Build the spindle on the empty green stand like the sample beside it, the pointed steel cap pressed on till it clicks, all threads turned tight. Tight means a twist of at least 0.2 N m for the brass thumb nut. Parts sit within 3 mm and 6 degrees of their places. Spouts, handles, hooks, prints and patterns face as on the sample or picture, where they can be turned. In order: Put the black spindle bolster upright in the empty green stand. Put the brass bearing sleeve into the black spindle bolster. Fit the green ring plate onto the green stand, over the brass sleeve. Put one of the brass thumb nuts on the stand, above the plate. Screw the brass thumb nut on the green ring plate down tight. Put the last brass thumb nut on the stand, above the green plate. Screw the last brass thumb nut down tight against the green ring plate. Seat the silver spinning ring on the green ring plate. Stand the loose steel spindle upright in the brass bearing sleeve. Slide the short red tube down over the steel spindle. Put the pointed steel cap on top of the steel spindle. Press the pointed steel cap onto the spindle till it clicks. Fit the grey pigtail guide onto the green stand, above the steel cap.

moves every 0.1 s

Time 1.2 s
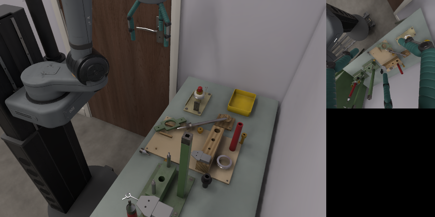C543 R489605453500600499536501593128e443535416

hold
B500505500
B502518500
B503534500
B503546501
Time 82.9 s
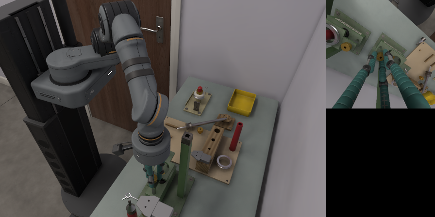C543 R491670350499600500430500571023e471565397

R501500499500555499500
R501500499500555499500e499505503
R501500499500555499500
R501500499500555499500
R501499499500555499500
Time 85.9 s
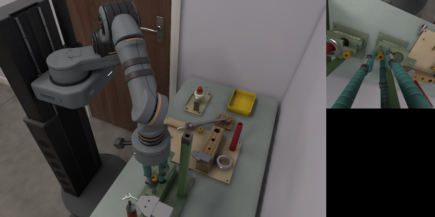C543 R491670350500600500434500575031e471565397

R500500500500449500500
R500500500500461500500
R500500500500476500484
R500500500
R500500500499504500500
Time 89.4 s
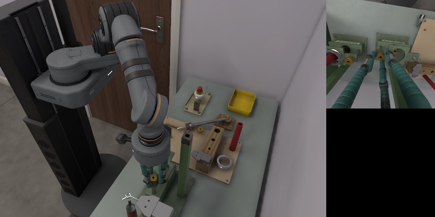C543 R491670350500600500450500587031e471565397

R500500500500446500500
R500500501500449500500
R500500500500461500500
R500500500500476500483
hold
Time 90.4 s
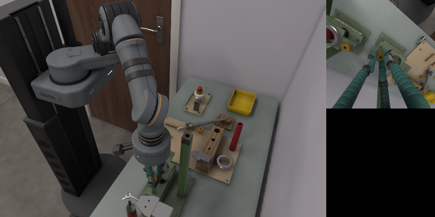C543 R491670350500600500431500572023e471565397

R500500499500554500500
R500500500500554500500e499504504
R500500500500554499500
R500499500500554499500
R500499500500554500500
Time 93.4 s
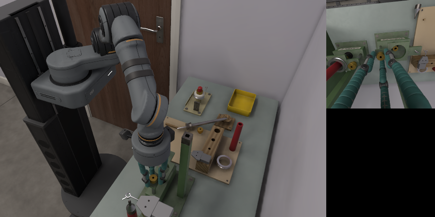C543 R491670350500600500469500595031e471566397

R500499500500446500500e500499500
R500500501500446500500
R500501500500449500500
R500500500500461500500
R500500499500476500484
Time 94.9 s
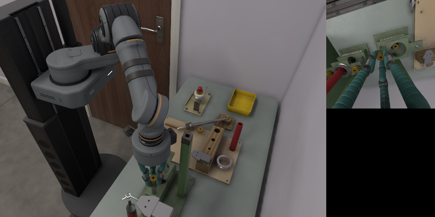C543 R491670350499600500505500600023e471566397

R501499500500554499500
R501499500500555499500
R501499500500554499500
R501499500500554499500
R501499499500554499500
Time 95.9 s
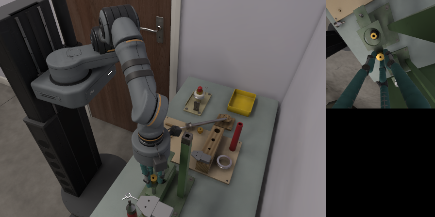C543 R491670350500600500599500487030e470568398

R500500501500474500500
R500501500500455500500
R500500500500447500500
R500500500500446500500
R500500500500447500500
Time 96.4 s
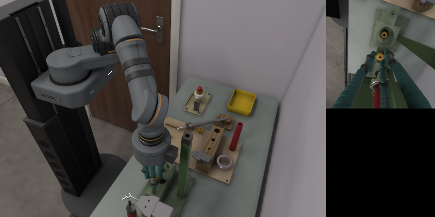C543 R491670350500600500579500561031e471566397

R500500500500447500500
R500500500500446500500
R500500500500446501500
R499500500500446501500
R500500500500446500500
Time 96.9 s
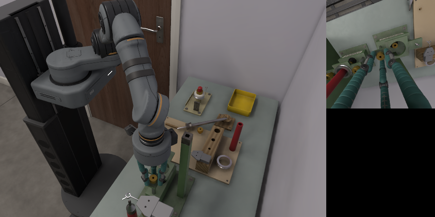C543 R491670350500600500490500599031e472563396

R500500500500446500500
R500500500500446500500e499511506
R500500500500446500500
R499500501499448500500
R500500499499461500500
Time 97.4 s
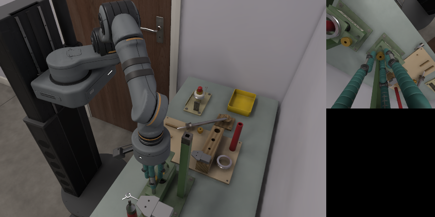C543 R491670350500600500410500544031e471564396

R500501499500476501483
hold
R500500501500504500500
R500500500500526499500
R501500500500545499500e499504503
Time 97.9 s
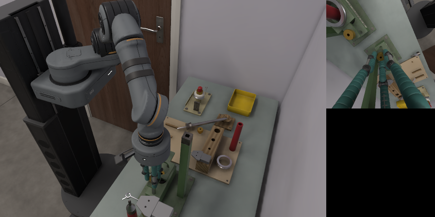C543 R491670350500600500408500539024e471564396

R501500500500553500500
R501500500500554500500
R501500500500554499500
R501500500500554499500
R501500500500554499500
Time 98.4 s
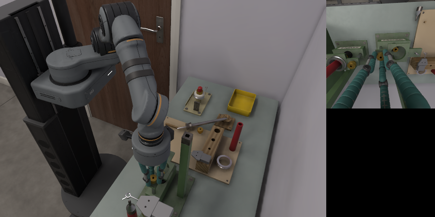C543 R491670350499600500485500599023e471566397

R501499500500554499500
R501499500500554499500
R501499499500554499500
R501499499500554499500
R501499499500554499500
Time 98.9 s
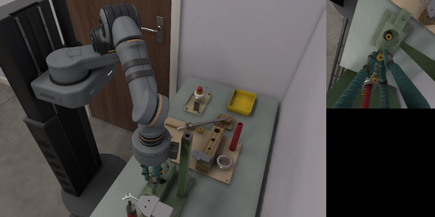C543 R491670350499600500577500564023e471567397

R501499499500554499500
R501499499499551499500
R501499499499539499500
R501499499499525499500e496510505
R501499499499512499500
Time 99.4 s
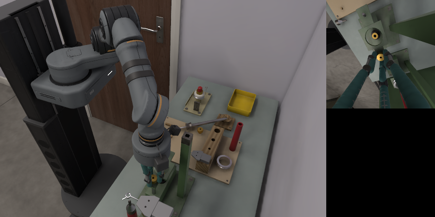C543 R491671350499600501599501489023e470569398

hold
hold
R501499499499498500510
R501499499499492500508
R501499499500473499500
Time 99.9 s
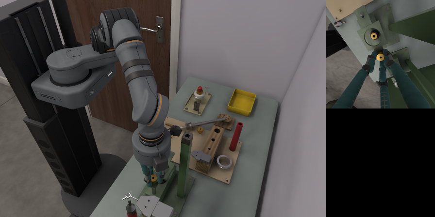C543 R491670350500600500600500491028e470570399

R500500500500455500500
R499501500500448500500
R499501501500446500500
R500500499500446500500
R500500500500446500500
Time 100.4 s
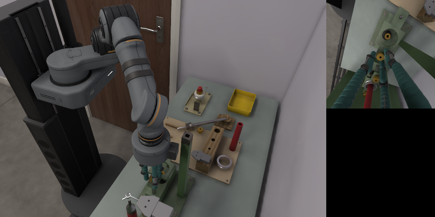C543 R491670350500600500566500575031e471567398

R500500500500446500500
R500500500500446501500
R500500500500446501500
R500500500500446500500e500502502
R500500500500446500500
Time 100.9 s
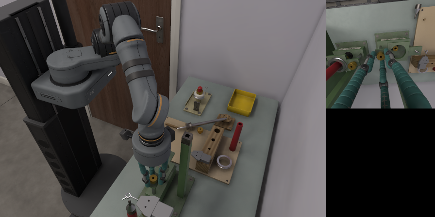C543 R491670350500600500469500595031e471566397

R500500501500447500500
R500501500500447500500
R500500499500448500500
R500500500500461500500
R500500500499476500484
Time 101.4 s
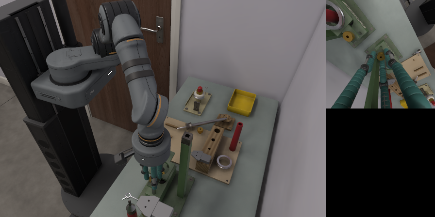C543 R491670350500600500405500533031e471564396

hold
R500499500500504500500
R500500500500525500500e500504502
R501499500500545500500
R501499500500553500500
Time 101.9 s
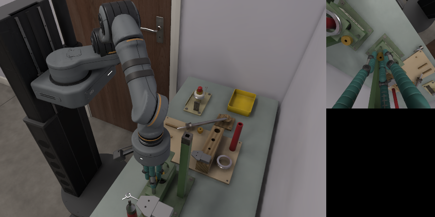C543 R491671350500600500417500556024e471565397

R501499499500555499500
R501499499500555499500e499505503
R501499499500554499500
R501499499500554499500
R501499499500555499500
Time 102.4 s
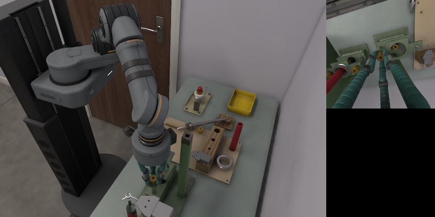C543 R491671350499600500505500600023e471567397

R501499499500554499500
R501499499500554499500
R501499499499554499500e497506503
R501499499499554499500
R501499499499554499500
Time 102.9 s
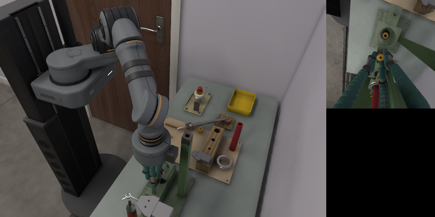C543 R491671350500600500588500547023e470569398

R500499499500551500500
R500499499500539500500
R500499499499525500510
R500499499499510500508
R500499499500496500500
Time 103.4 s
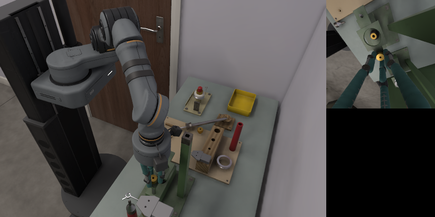C543 R491670350500600500599500488030e470569399

R500500500500474500500e499502501
R500501501500455500500
R500501501500448500500
R500500500500446500500
R500500500500446500500
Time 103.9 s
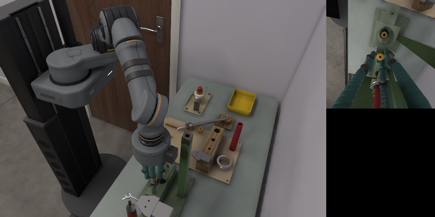C543 R491670350500600500580500561031e470568398

R500500501500446501500
R500500500500446501500
R500500500500446500500e501499499
R500501500500446500500
R500500500500446500500
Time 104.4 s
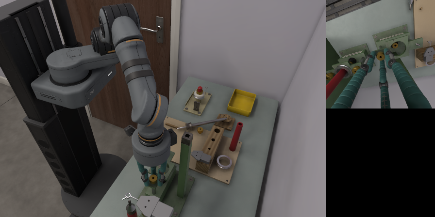C543 R491671350500600500489500599031e471567398

R500500500500446501500
R500500500500446501500
R500500500500446500500e500498499
R500500500500449500500
R500500500500461500500
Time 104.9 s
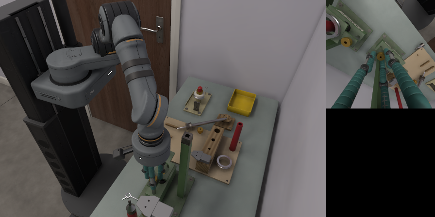C543 R491671350500600500410500544031e471565396

R500500500500476500483
hold
R500500500500504500500
R500499500500526500500
R501499499500545500500
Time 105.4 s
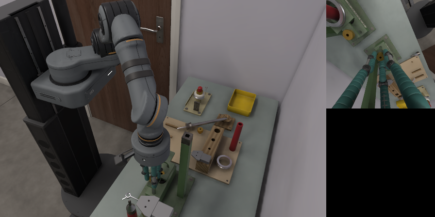C543 R491671350500600500408500539024e471564396

R501499499500553500500e500506503
R501499499500554500500
R501499499499555500500
R501499499499555499500
R501499499500554499500
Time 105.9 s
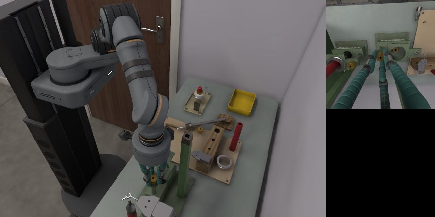C543 R491671350500600500485500599023e471566397

R501499499500554499500
R501499499500554499500
R500499499500554499500
R500499499500554499500
R500499499500554499500
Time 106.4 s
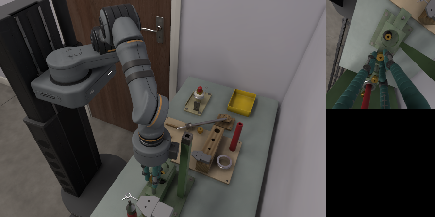C543 R491671350500600501577500564023e471567397

R500499499500554500500
R500499499500552500500
R500499499499539500500e497509505
R500499499499524500500
R500499500499512500500
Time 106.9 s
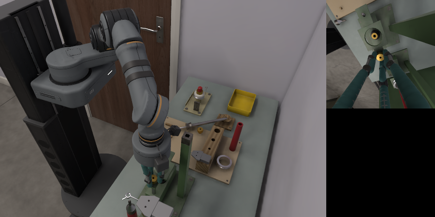C543 R491671350500600500599500490023e470570399

hold
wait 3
R500498499
hold
hold
R500498499500498500510
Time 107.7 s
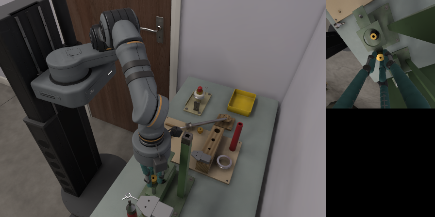C543 R491671350500600500599500487023e470570399

R500498499500492500508
R500498500499474500500
R500500501500456500500
R500501501500448500500
R500501500500446500500
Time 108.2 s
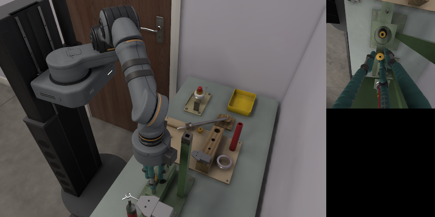C543 R491670350500600500586500552031e470568398

R500500501500446500500e500499499
R499500500500446501500
R499500500500446501500
R500500500500446500500
R500500500500446500500
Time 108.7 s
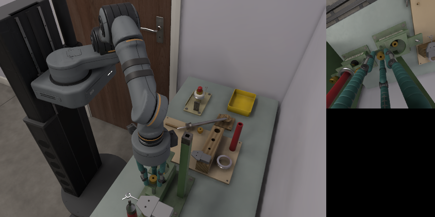C543 R491670350500600500500500600031e471566398

R500500500500446501500e502499498
R500500500500446501500
R501500500500446500500
R500500500500446500500
R500500500500449500500e500498499
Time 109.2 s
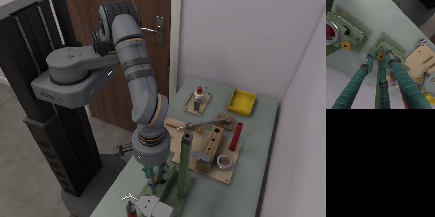C543 R491670350500600500415500552031e471564396

R500500500500461500500
R500500500500476500484
R500500500
R500500500500504500500
R500500500500525500500
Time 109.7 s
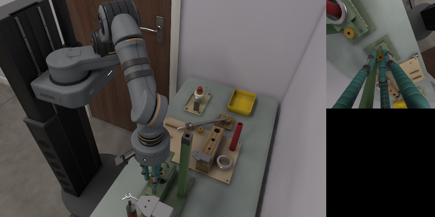C543 R491670350500600500405500532024e471564396

R501500499500543500500
R501500499500552500500e500506503
R501500499500554500500
R501500499500554500500
R501500499500554499500
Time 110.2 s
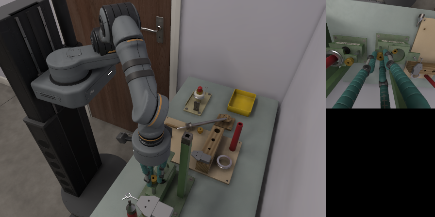C543 R491670350499600500471499596023e471566397

R501500499500554499500
R501500499500555500500
R500500499500556500500
R500500499500557499500
R501500500500555499500
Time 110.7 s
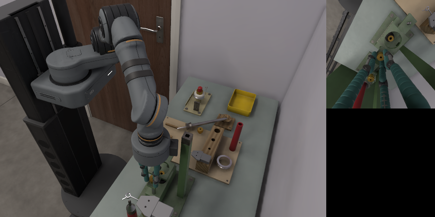C543 R491670350500600500564500577024e471567398

R501500499500555500500
R501500498500557500500
R500500499500553500500e497508504
R501500500499540500500
R501500500499527500500
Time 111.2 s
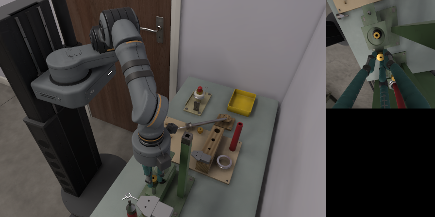C543 R491671350499600500600501501023e470570398

R500500499499513500500
hold
R500500499500502500500
hold
hold
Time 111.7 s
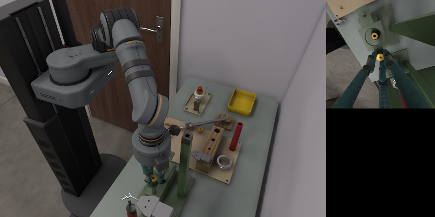C543 R491671350500600500600500493023e470570399

R500500499500507500500
R500500499500512500500
R500500499500509500500
hold
hold
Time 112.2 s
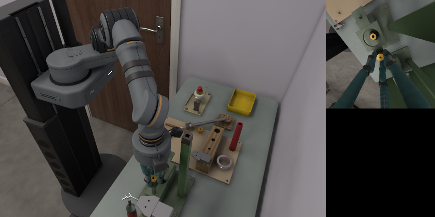C543 R491671350500600501599501483023e470570399

R500500500499502499510
hold
R500500500500501500500
hold
R500500500
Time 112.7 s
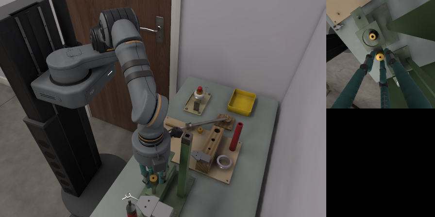C543 R491671350500600500598500482033e470570399

hold
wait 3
R500501500
hold
hold
hold
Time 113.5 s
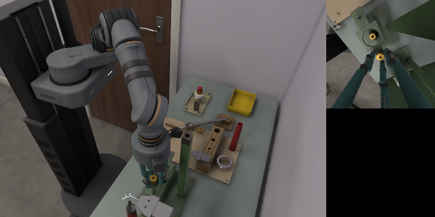C543 R491671350500600500598500482033e470570399

R500495500
R500489500
R500483500
R501479501
R503474503500498500500
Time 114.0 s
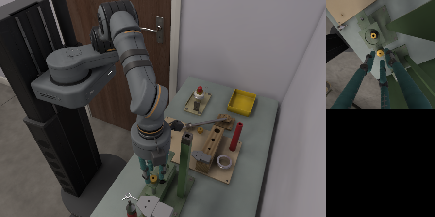C543 R491662350500600500598500482033e470566400

R505472508500497500500
R509475516501495500500
R516480524501492500500
R522487532501490500500
R526493539501489501500
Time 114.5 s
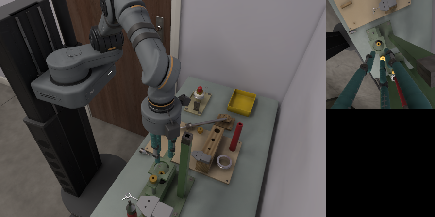C543 R499651362500600501600500496033e471558410

R529500543501488501500
R529505544502487500500e511502526
R529509543502487500500e510505525
R528511543501488500500e512505524
R528513543501488500500
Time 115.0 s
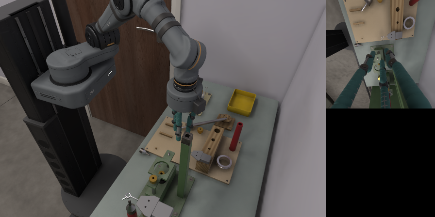C543 R515655387499600502598500520033e477559424

R528515542501488499500
R527518541501487500500
R527521541501487500500
R526524540502488499500
R524526538502488499500
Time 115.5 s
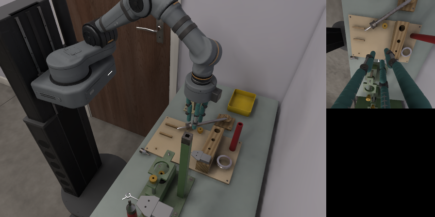C543 R529667410498600505591500542033e485563434

R523529535501487499500
R521533532501487500500e516525515
R517536528501488500500e516528512
R513537524501489499500e514524509
R509534516501491499500
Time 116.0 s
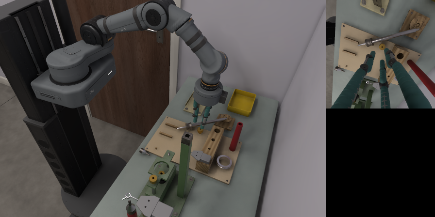C543 R538686426497600506578499562033e495576441

R506528510500493499500
R503516504500496499500
hold
hold
hold
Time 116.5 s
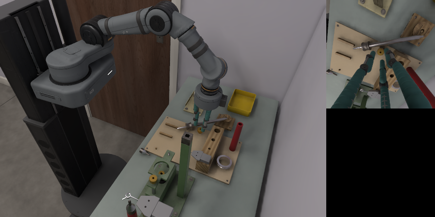C543 R539691427497600506575499566033e498581442

R500500500
hold
R500502500
R499506500
R500511501500500499500
R500514501
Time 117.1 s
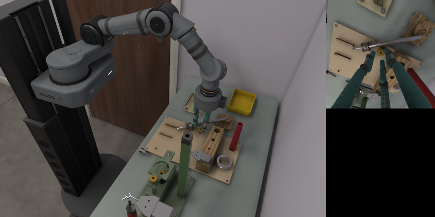C543 R539694427498600506575498566033e498583442

R499514501
R500512500
R500508500
hold
hold
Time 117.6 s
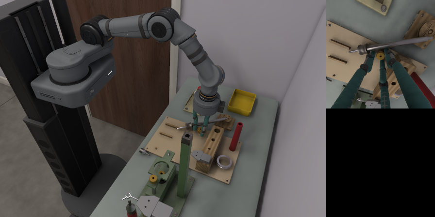C543 R539699428498600506575498566033e499586441

R500500500500500500481
hold
hold
hold
hold
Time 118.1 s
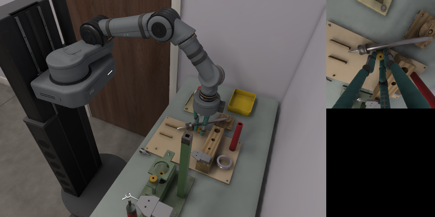C543 R539699428498600506575498566024e499586441

hold
hold
hold
hold
hold
R500497500
